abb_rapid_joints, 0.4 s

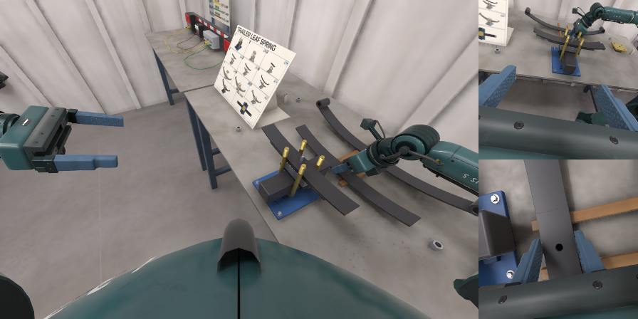R joints 36 70 -47 109 -111 60 6, 479 -327 33, 41 21 -89, 46 -89 0, 44. L joints 6 43 25 126 -69 85 -33, 362 230 257, 30 -89 -34, -94 -33 4, 110. Torso joints 407. Base. Head 0 48. Camera 109 -1 483, 67 0 -74, 0 -100 0
T_ROB_R: MoveAbsJ [35.6,69.8,-46.6,108.7,-111.5,59.6,5.9], vmax, fine, tool0;
T_ROB_R: g_MoveTo 43.9;
T_ROB_L: MoveAbsJ [5.8,42.6,25.5,126.3,-68.9,85.4,-32.9], vmax, fine, tool0;
T_ROB_L: g_MoveTo 110.0;
Set_torso [407.0];
Set_base [0.0,0.0,0.0];
Set_head [-0.1,48.1];

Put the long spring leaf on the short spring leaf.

T_ROB_R: MoveAbsJ [43.2,70.6,-42.4,113.8,-106.6,70.1,9.6], vmax, fine, tool0;
T_ROB_R: g_MoveTo 34.0;
T_ROB_L: MoveAbsJ [5.6,42.5,25.7,126.3,-68.9,85.5,-33.0], vmax, fine, tool0;
Set_head [-0.1,47.9];
